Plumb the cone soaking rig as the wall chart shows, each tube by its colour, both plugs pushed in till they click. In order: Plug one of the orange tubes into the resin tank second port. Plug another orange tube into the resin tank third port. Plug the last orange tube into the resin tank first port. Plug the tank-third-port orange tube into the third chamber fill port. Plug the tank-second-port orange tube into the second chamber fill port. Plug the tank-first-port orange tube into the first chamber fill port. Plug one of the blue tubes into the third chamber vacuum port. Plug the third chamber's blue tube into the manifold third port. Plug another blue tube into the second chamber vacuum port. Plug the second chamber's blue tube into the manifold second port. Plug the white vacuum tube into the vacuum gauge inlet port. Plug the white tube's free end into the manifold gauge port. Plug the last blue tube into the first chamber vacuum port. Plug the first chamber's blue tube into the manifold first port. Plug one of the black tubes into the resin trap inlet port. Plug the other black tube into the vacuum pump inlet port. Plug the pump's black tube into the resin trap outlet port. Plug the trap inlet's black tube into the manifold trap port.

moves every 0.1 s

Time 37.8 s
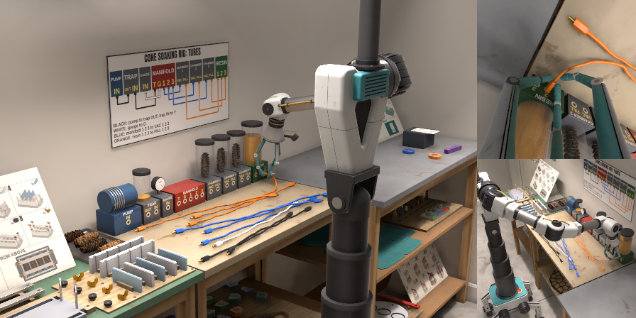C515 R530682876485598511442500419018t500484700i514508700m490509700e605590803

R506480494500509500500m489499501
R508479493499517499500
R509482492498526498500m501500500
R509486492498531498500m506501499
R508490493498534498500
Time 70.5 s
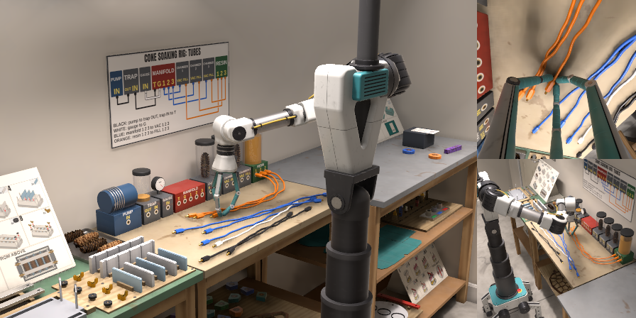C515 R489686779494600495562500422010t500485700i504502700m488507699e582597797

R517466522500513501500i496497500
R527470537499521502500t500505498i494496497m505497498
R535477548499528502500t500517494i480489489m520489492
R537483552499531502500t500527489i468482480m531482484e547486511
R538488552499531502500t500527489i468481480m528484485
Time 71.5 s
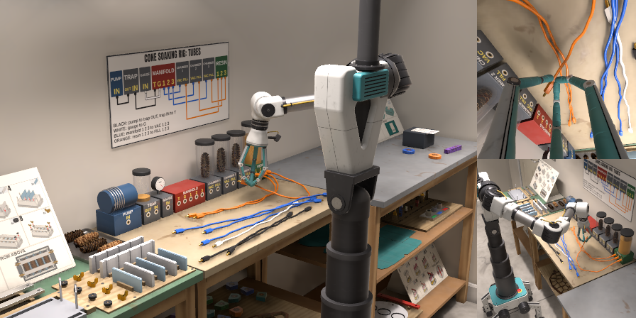C515 R515673819485599501488500401003t500486699i503502700m495503698e615588803

R537503553501531502500m501500502
R536504553501531502500i499499499m505497500e522494498
R530508554502531502500
R522512555502528502500m506497499
R505516547502520501500m507497498
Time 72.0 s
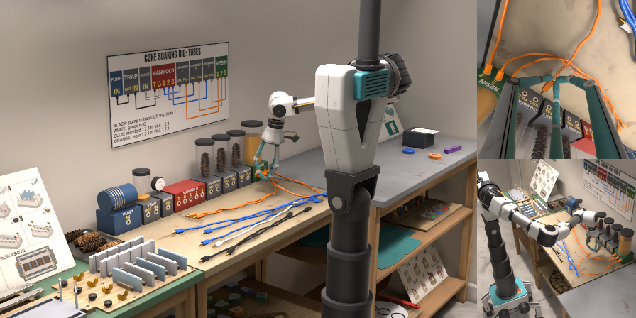C515 R529676844485598510446500416005t500484700i504502700m494503701e623586802

R490517537501511501500t500506498i493496497m509496496
R483515523t500515495i482490491m518490491
R485510514501502500500t500522491i473485485m527485485
R491505506t500515495i481490491m518490491
Rt500514495
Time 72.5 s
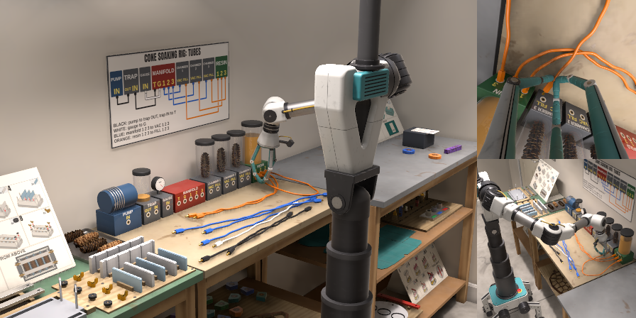C515 R524682855485598511437500422002t500486699i503501699m496502699e614590802

Ri480489491m519490491
R500499499t500515494i480489490m520489490
Ri479489490
Rt500516494i478488489m521488489
Rt500517494m522488489
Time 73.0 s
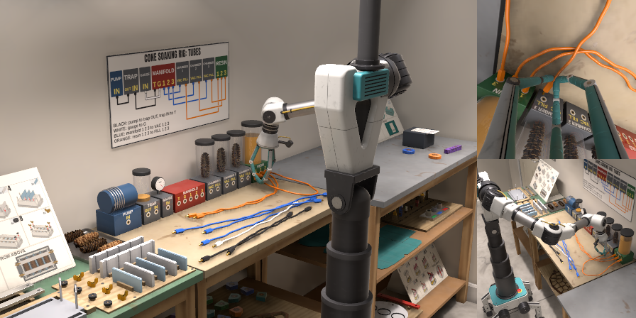C515 R524683856485598512437500422002t500486699i503501699m496502699e613591802

Ri477488489
Rt500518493i476487488m523487488
Rt500519493i475487487m524487487
Ri475486487m525486487
Ri474486487
Rt500520492i474486486m526486486
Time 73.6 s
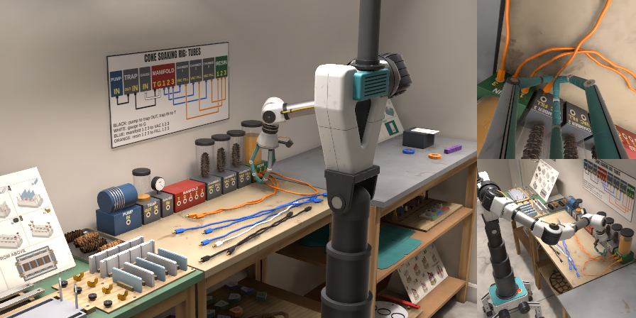C515 R524683856485598512437500422002t500486699i503501699m496501699e613591802

R498499498t500521492i473485486
R496499497i472485485m527485485
R492500497t500522492m528485485
R490500498t500522491i471484484m528484484
R490500500t500523491i470484484m529484484
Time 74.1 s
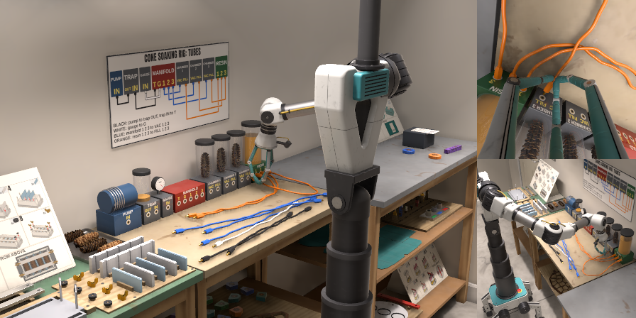C515 R522683855485598512437500422001t500486699i503501699m496501699e611591802

R492499501i469484483m530484483
R494499502t500524491i469483483m530483483
R496498502t500525490i468483482m531483482
R496498502m532483482
R496498501t500526489i467482481m532482481
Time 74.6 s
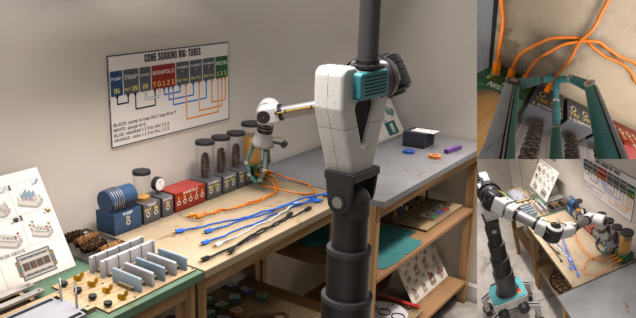C515 R519683857485598512437500422001t500487699i503501699m497501699e608592802

R497497501500498500500i466482480m533482480
R499494501500495500500
R501492502500493500500t500522491i470484484m529485484
R501491503500492500500t500525490i467482482m532483482
R499492503500493500500t500528488i464481479m535481479
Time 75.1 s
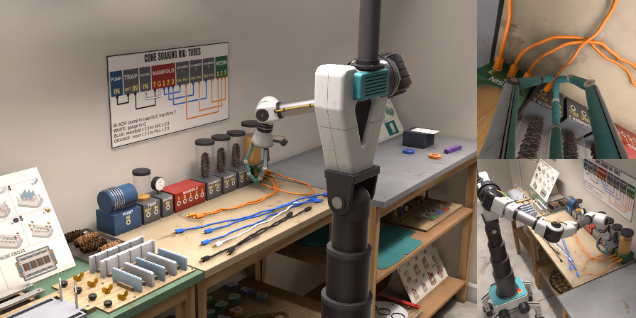C515 R519682858485598510442500418001t500486699i503501699m497501699e607591802

R497494503t500530487i462479477m537480477
R496495502
R496496501
hold
R498497499501500501500
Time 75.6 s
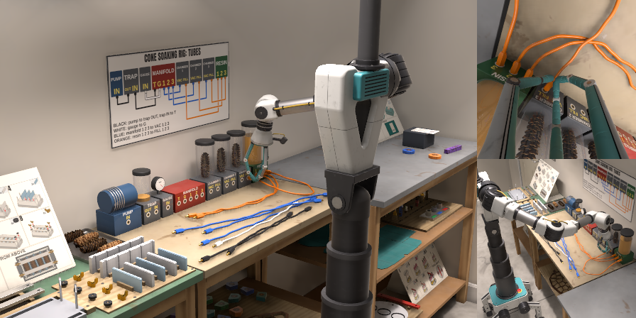C515 R519681858485598509445500416001t500487699i503501699m497501699e606591802

hold
hold
hold
hold
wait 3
R498498500501499501500
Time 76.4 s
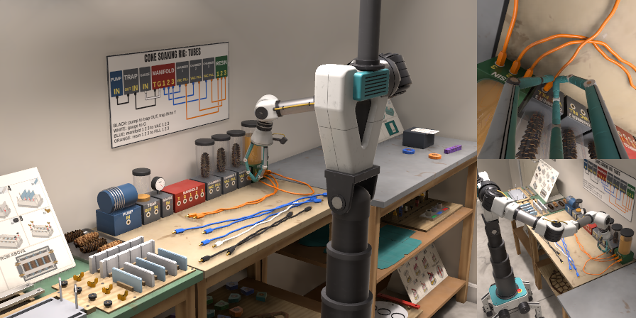C515 R519681858485598510445500416001t500487699i503501699m497501699e606591802

R498499501501498502500
R495499502
R492497504501499502500
R488496505
R487495506
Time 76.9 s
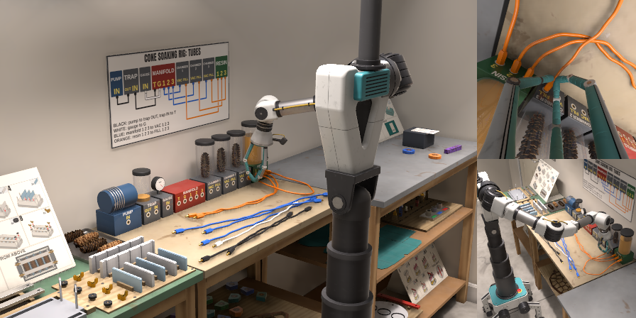C515 R517682859484598510446500416001t500487699i504501699m497501699e605591802

R487495505
R491496503
R495497501
R499498499
R500499498
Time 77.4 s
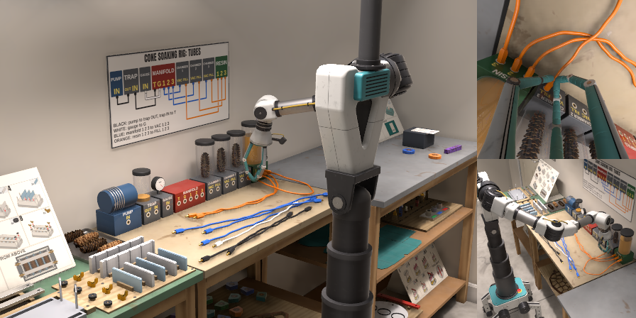C515 R517682860484598510446500416001t500487699i504501699m497502699e604591802

R501499498
R500499498501499501500
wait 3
Rt500527489i466482480m532482480
Rt500515495i483491491m516491491
Rt500502499i503503498m497502498
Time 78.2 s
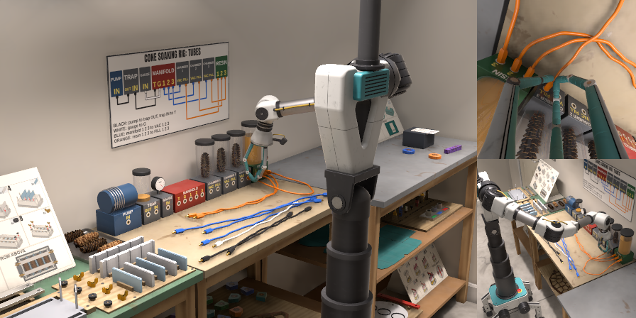C515 R518682859483598511447500415001t500487699i504501699m497502699e606591802

Rt500498501i510507501m489506501
Rt500497501i512507501m489506501
Rt500497501i512506501
Ri503502500m497501500
Ri499499500
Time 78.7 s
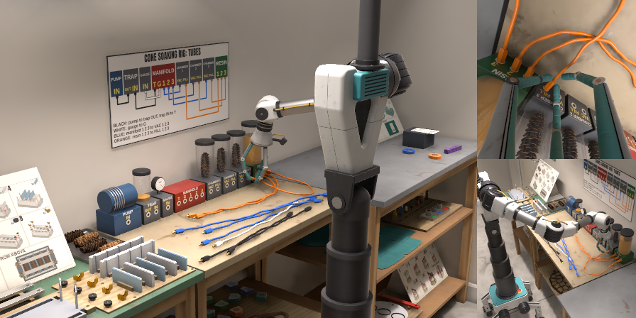C515 R517682859482598511447500415021t500483700i516510699m487508699e606591802

Rt500501500m498501501
R500498498
R501495498
R502491497m498500500e502494502
R502483493500499500500m498500500
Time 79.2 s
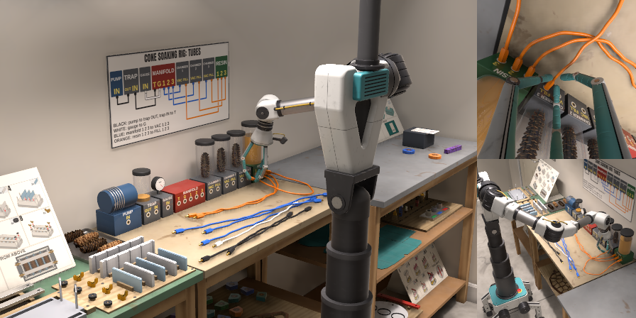C515 R518680859482598511447500415020t500484700i514508699m485508700e607591802

R502474487500497499500m499500500
R495470475499492499500m501500500
R484473462499485498500
R473481450499480498500
R466487445499477498500
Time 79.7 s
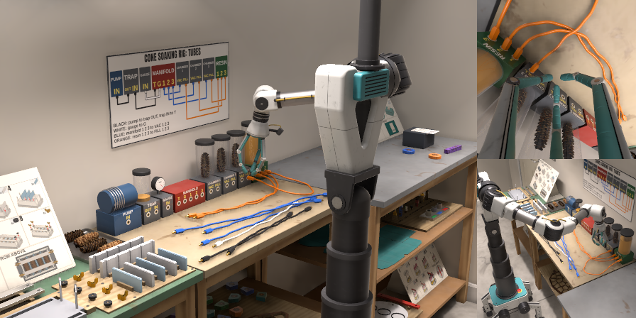C515 R512670845483598507463500407020t500484700i514508699m486508700e609587804

R464493443499476498500
R464497443499475497500e475501499
R464499443499475497500
R464500443500475497500
R464500443500476498500
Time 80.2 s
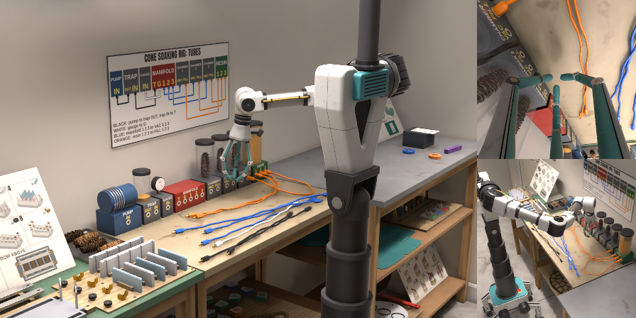C515 R497670821485599500500500400020t500484700i514508699m486508700e598587803

R464501442500476498500
R464501443500476498500
R463501443500475498500e460502491
R463501443501475497500
R464500443501476497500
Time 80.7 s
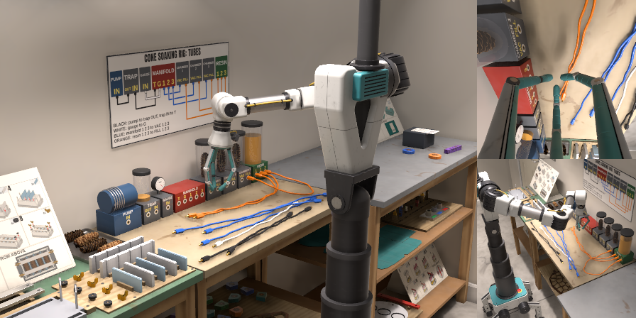C515 R481671796490599496536500407020t500484700i514508699m486508700e582589799

R465500445501477498500
R469500449501479498500
R474500458501482499500
R480500467501486499500
R486500478501491500500
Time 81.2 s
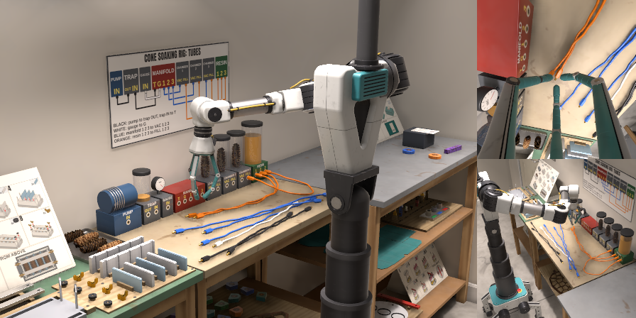C515 R469671778494600495560500420020t500484700i514508699m486508700e566590793

R492499485500494500500
R496499492
R498499495
hold
hold
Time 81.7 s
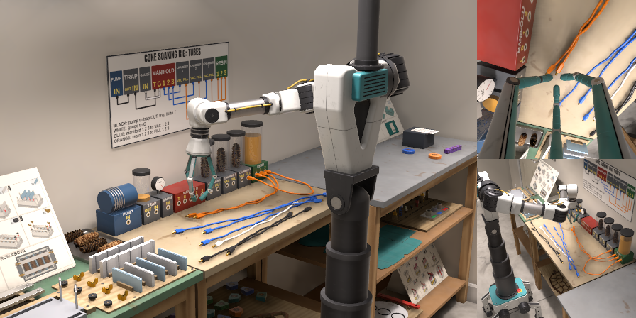C515 R467672775494600495563500423020t500484700i514508699m486508700e563591791

hold
hold
R506506502
R512515505
R517526508
R518531508501500500500e514511503
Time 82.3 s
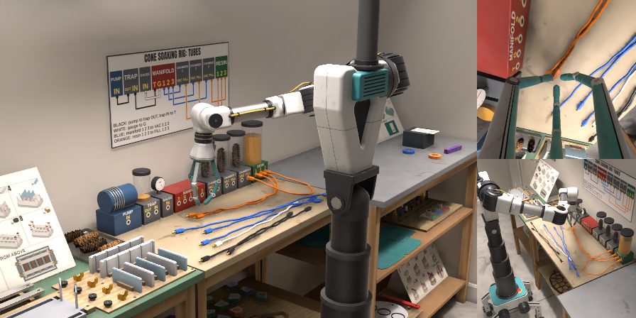C515 R471678777494600495563500423020t500484700i514508699m486508700e566593792

R513529505
R507524502
R503516500
R501510498
R502505496
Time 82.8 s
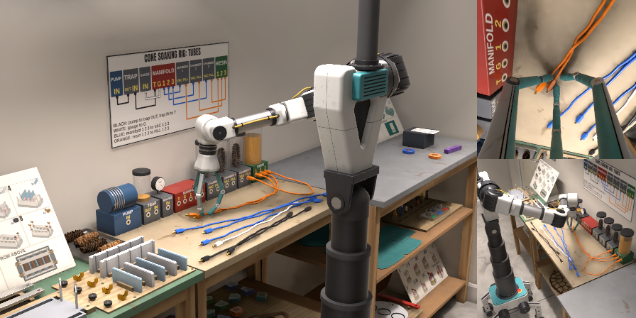C515 R474686778494600496563501423019t500485699i514508699m486508700e568596792

R505503493
R506502491t500499500
R507502491
R504502495
R501502499
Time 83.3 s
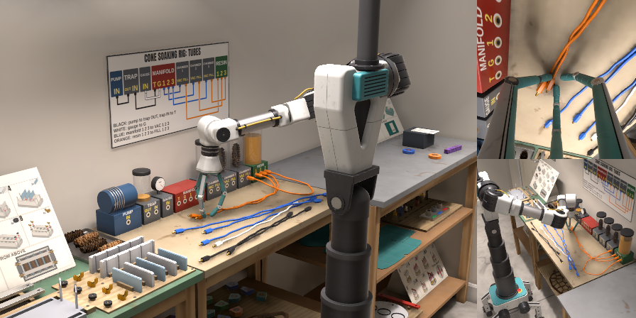C515 R475687776493600496563501423021t500482700i514508699m486508700e570597792

R499502500t500502500
Rt500502500
hold
hold
R500488498500499499500
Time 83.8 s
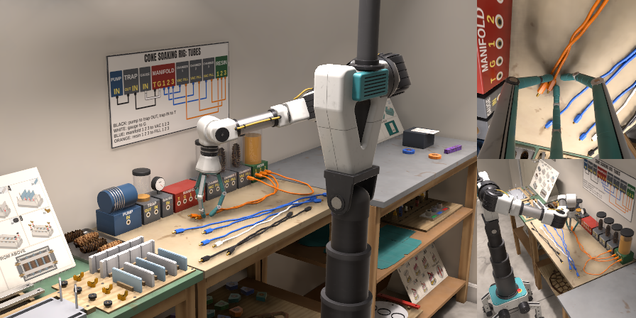C515 R475687777493600496563501423019t500484699i514508699m486508700e569597792

R497474497500498499500
R489463495500495500500
R483461492500492500500
R482468491500492500500
R485477493500494499500t500499500
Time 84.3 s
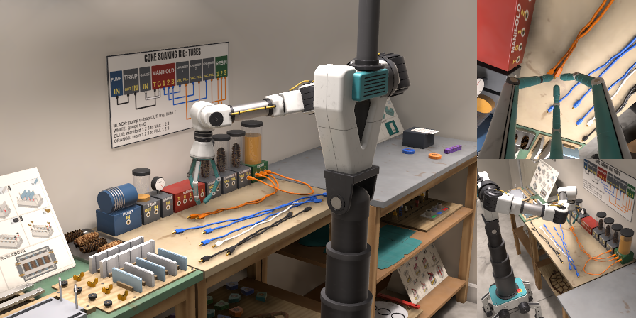C515 R470673774494600495570501428019t500485699i514508699m486508700e565591792

R491488495
R496493498500498500500
R499497498
hold
hold
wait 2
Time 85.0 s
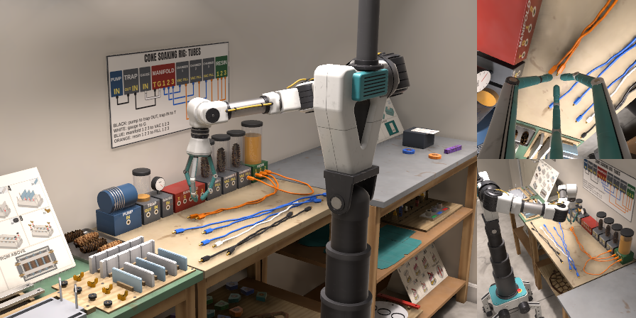C515 R468671774494600495571501430020t500484699i514508699m486508700e563590791

R507507502
R513516505500501500500
R518526508
R519531508499502500500
R514530505
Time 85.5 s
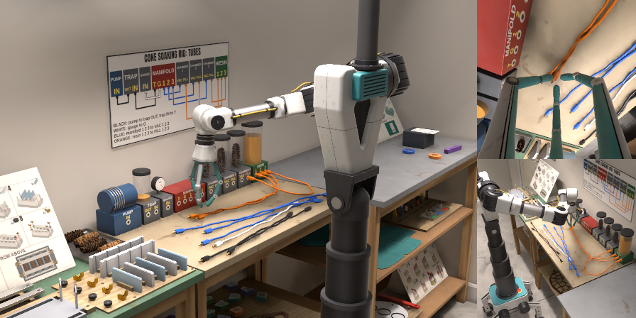C515 R473679776495600495571500429020t500484699i514508699m486508700e568594792

R508524503
R502516500
R501510498
R502505495e500500500
R505503493
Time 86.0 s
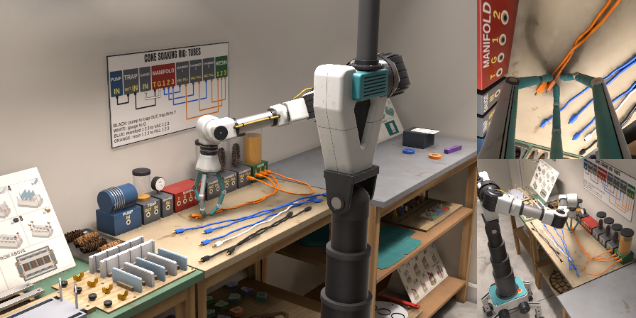C515 R475687777494600494570500429020t500484699i514508699m486508700e569597792

R507501492
R507502492
R504502495t500501500
R500502499t500502500
hold
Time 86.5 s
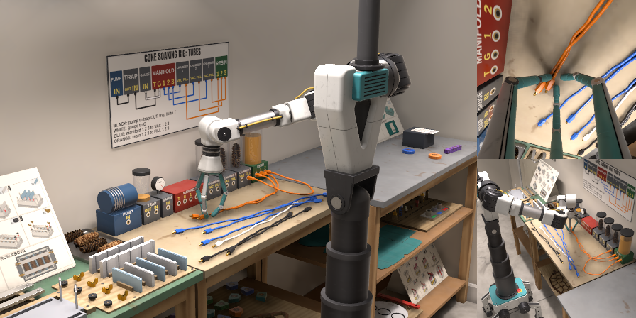C515 R477687776494600495570501429021t500483699i514508699m486508700e570597792

Rt500503500
hold
R501501498t500501501
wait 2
R501494497t500497500i502501500m498501500
R499486494500499499500t500496500
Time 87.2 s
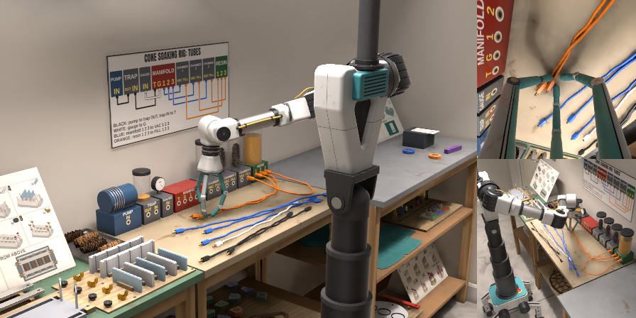C515 R477686776494600494570500429020t500484700i514508699m486508700e570596792

R493481482500498499500
R487480470500496499500
R485485466500496499500
R487490472500496499500
R492495482
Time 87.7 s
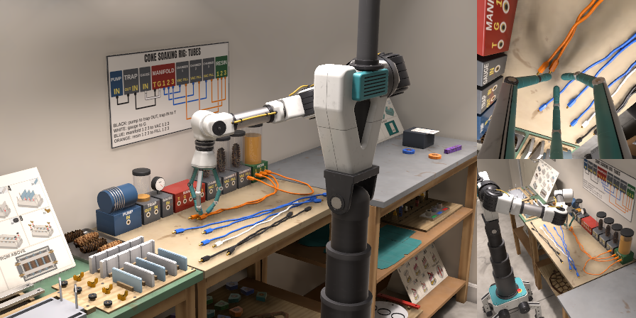C515 R472680766496600494573499432025t500481700i516509699m484509700e564595790

hold
hold
hold
hold
R501499498
R497503499
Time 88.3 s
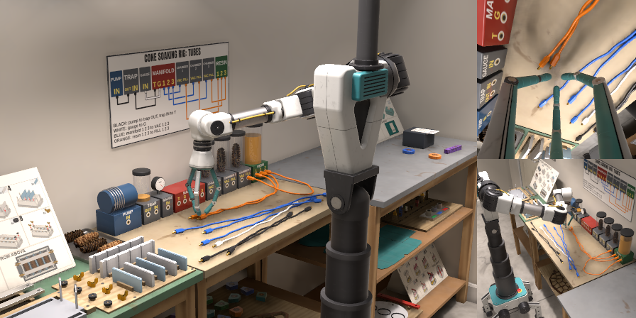C515 R471680764496600494574499433025t500481700i516509699m484509700e563595790

R491510501500501501500
R488516502
R490519501501501501500
R494517500
R498512499
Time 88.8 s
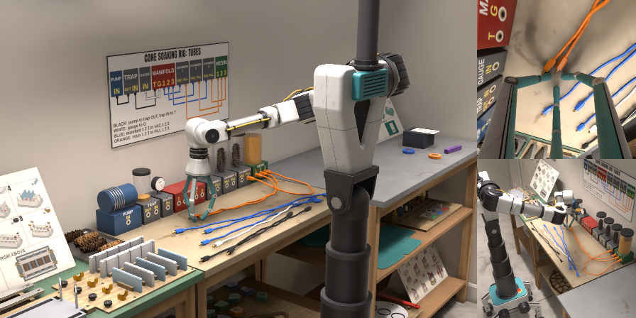C515 R468687765495600494573500432025t500481700i516509699m484509700e560598787

R501506500
R502502503500500501500
R503501507
R504500509
R505500509i502500501
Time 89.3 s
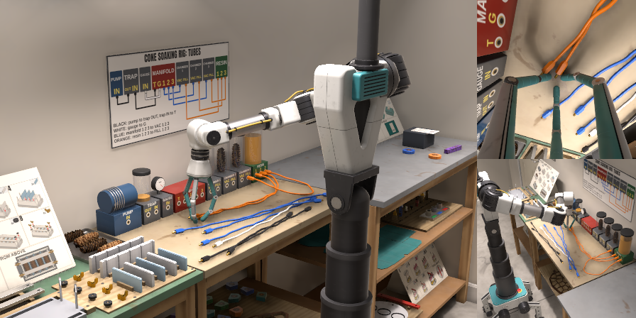C515 R468688767494600494573500432023t500481700i514509699m484509700e561598787

R507500509i503500502
R509500509
R511500511i505501502
R513500512
R513501512i506502502
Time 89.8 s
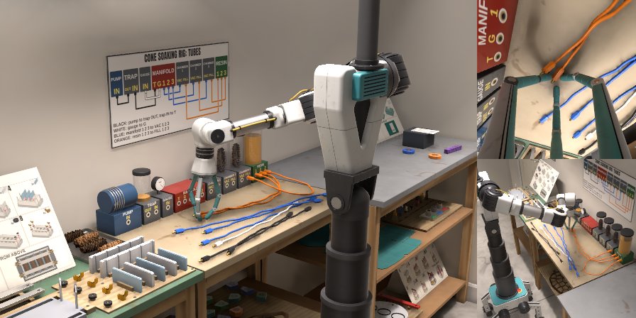C515 R472688772494600494573501432023t500481700i513508699m484509700e565598789

R513501511i507502502
R512501510t500501500
R509501508i508502502
R506501505
R504501502i509502502
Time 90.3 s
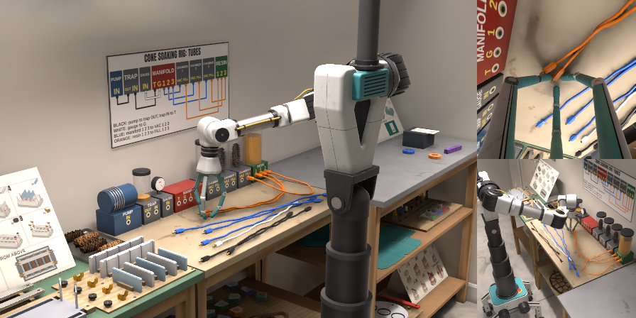C515 R476688776494600494573501432023t500481700i514509699m484509700e570598792

Rt500501499
Ri509502502
hold
Ri508503502
Rt500499500i508503502
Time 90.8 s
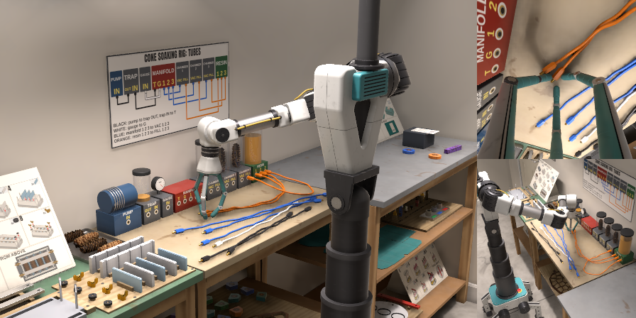C515 R476688776494600494573501432024t500482699i516509699m484509700e570598792

hold
hold
hold
hold
R504501497e501497502
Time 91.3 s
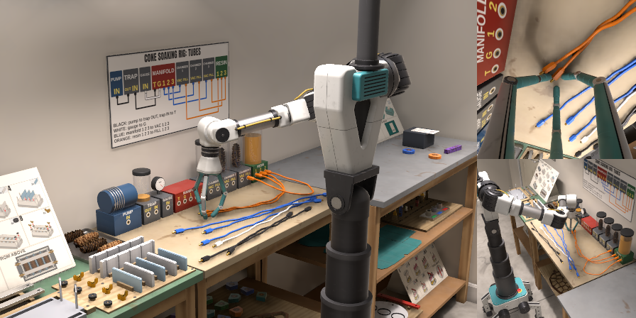C515 R476688776494600494573501432025t500481699i517509699m484509700e570597792

R506500494
R509500491
R511500489
R512501487t500503499i496500499m504498498
R512501488t500507498i488497497m509495497
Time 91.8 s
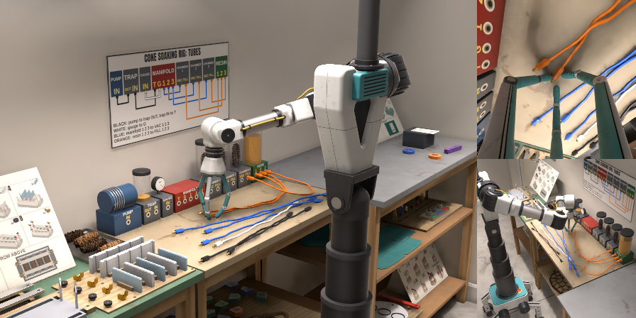C515 R480688773494600494573501432023t500483699i518508699m486508699e572597793

R510501488t500508498i486495496m511493496
R508499490t500506498m509495497
R506499493t500501500i500497500m500500501
R504498495i502499501m494503502
R502491498t500500501i502500501m497502502
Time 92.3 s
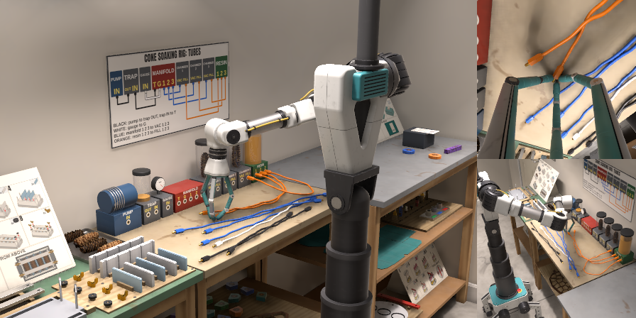C515 R483688770494600494573500432011t500486698i510506697m491505697e575598794

R499482500t500500501m498501501
R496468503500497500500t500498501i503501501m496502501
R494460505500495499500t500496501i505503502m493504502
R494461507500493499500t500496501i505503502
R494469506500493499500i503502501
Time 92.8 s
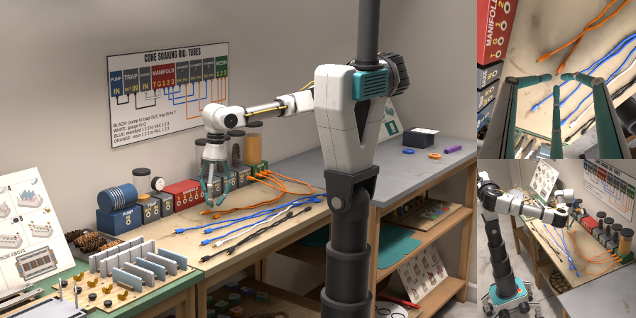C515 R481674772495600494577500436023t500482700i515509700m485509700e574592796

R497482504t500499500
R498491501
hold
hold
hold
R507507503500501500500t500502499i497498499m503498499
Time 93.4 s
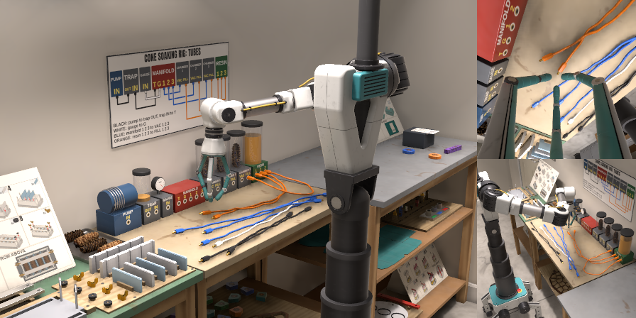C515 R480671773496600494579500439024t500482699i516509700m485509700e573589796

R514516507500502500500t500508497i490494496m510494496
R521527511500503500500t500502500i497499499m503498499
R521532511t500506498i492495497m509495497
R516531508500502500500t500497502i504503502m495503502
R509526503t500498501i504502502
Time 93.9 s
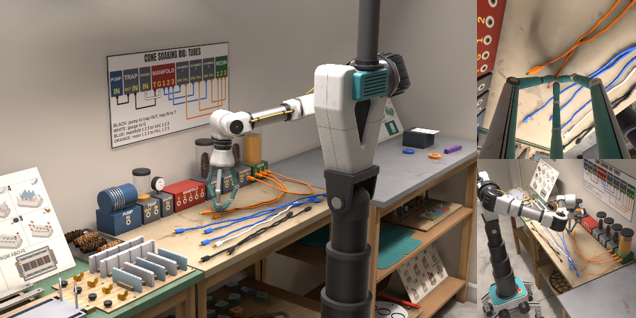C515 R488683778496600493577499436011t500486699i510506698m490505698e580594797

R504517500t500497502
R501511498m498501501
R500504498501500501500
R500501499
hold
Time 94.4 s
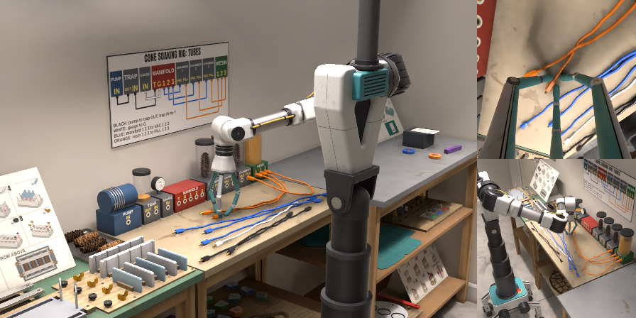C515 R488687778495600494577500436018t500485700i513507699m486508700e581596796

R500499499
hold
hold
R501499499t500505500i496498500m505498500
R501500500
Rt500501500i496498500m505497500
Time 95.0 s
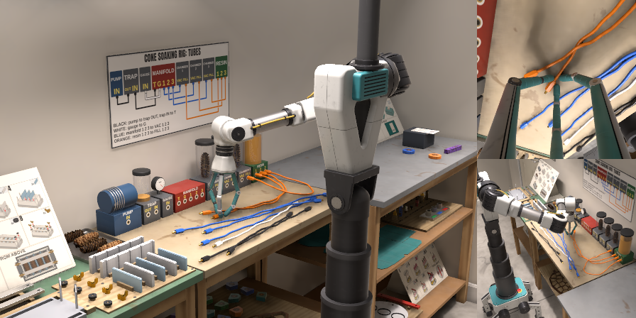C515 R488687778495600494577500436013t500487700i510506699m489507700e581596796

R501501500i496498500m500499499
Ri496497500
Ri496497500
Ri496497500m500499500
Ri496497500
